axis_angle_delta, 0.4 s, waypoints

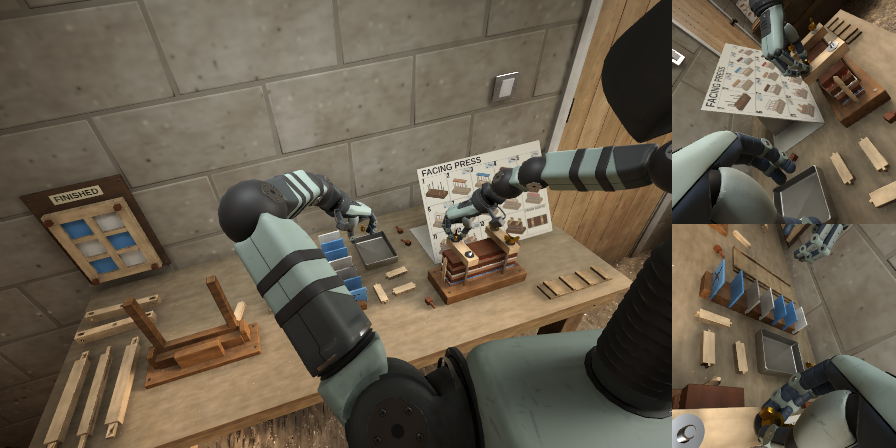R 595 -43 167, 0 0 -100, 51 86 0, 7, tips 10 28 104, 20 44 105, 5 50 105, -8 36 47. L 581 209 220, 1 0 -100, -54 84 0, 41, tips 13 -12 105, 20 -66 105, 5 -66 105, -8 -34 55. Base. Camera -93 236 779, 79 4 -61, -4 -99 -12

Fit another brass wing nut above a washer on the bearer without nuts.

right position: 0.3 -0.1 -0.1; rotation: 0.00 -0.01 -1.00 48.6; gripper: 0.0; thumb: 0.3 1.3 -0.4; index: -0.1 -0.2 -0.1; middle: -0.1 -1.0 -0.5; ring: 0.0 0.0 0.0
left position: 0.1 0.1 -0.1; gripper: 4.2; thumb: -0.1 0.1 0.0; index: 0.0 0.0 0.0; middle: 0.0 0.0 0.0; ring: 0.0 0.0 0.0
base: 0.1 0.0 0.0
